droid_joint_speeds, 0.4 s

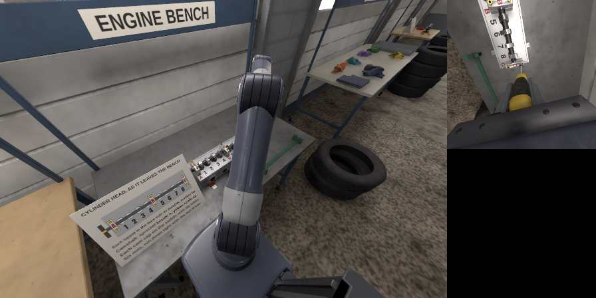R joints 52 42 49 4 80 -147, 435 -459 339, 14 -8 -99, 99 9 14, 29. Torso joints 574. Base. Head -40 48. Camera 1 101 778, 51 -43 -74, -65 -76 0

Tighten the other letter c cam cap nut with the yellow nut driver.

[-0.01, 0.01, -0.01, 0.00, 0.00, 0.01, 1.00, 0.000, 0.000, 0.000, 0.000, 0.00, 0.00]
